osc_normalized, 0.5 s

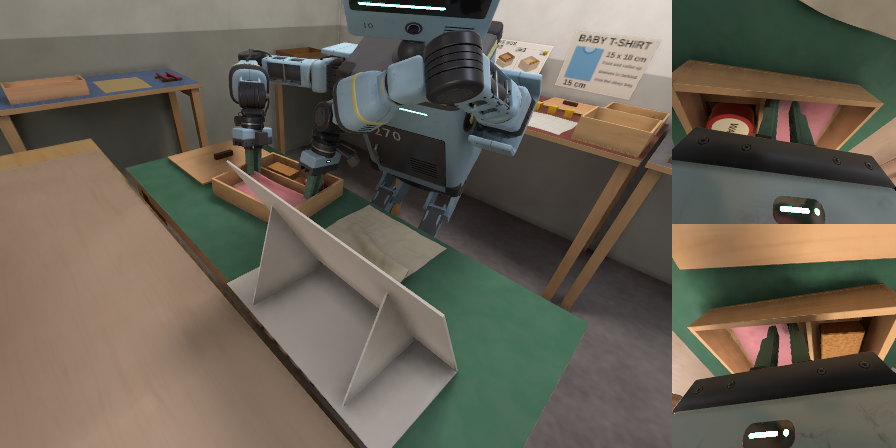R 410 -327 822, 21 13 -97, -98 0 -21, 16. L 407 -108 821, 21 -14 -97, 98 0 21, 16. Base. Camera 1010 393 1286, -67 -46 -58, -59 80 5

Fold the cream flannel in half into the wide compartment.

[-0.023, 0.285, 0.307, 0.014, 0.133, -0.026, 0.27, 0.006, 0.255, 0.303, -0.006, 0.128, -0.013, 0.27, 0.000, 0.000, 0.000]
